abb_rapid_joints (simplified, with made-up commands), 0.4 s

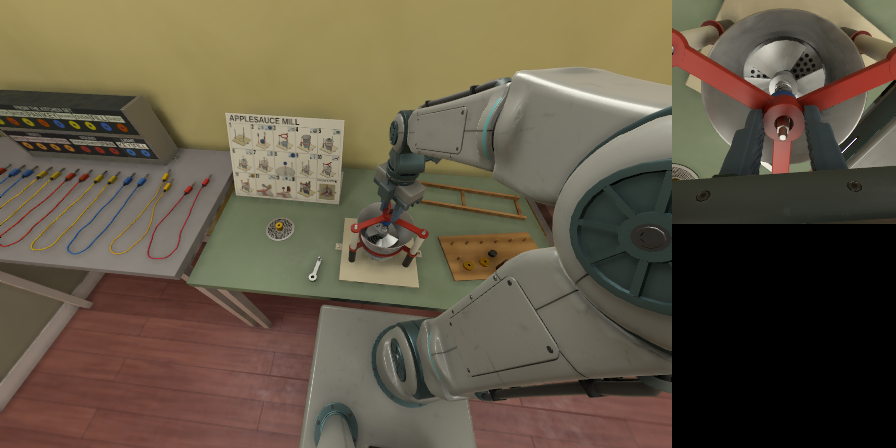R joints -14 -5 -2 128 0 58 62, 373 64 203, 0 0 -100, -77 -64 0, 31. Torso joints 450. Base. Camera -4 159 652, 58 7 -81, 12 -99 0
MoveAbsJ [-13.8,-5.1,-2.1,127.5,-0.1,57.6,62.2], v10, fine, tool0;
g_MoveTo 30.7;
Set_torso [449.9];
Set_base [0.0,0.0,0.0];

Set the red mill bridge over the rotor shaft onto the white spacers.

MoveAbsJ [-13.8,-4.8,-2.1,127.9,-0.1,56.9,62.3], v10, fine, tool0;
g_MoveTo 18.5;
Set_base [0.1,0.0,0.0];
